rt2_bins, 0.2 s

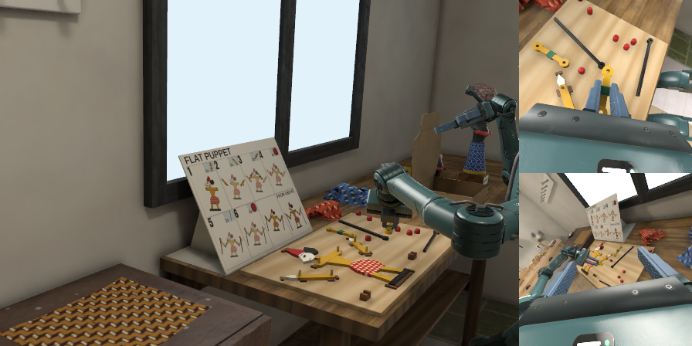R 348 -213 319, 68 67 -29, 56 -73 -40, 110. L 437 130 86, 8 -68 -73, -99 -11 0, 17. Base. Camera 194 1544 514, 39 -89 -22, -91 -41 4

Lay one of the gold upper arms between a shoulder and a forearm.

0 128 128 128 128 128 128 0 141 161 129 129 129 149 255 128 128 128
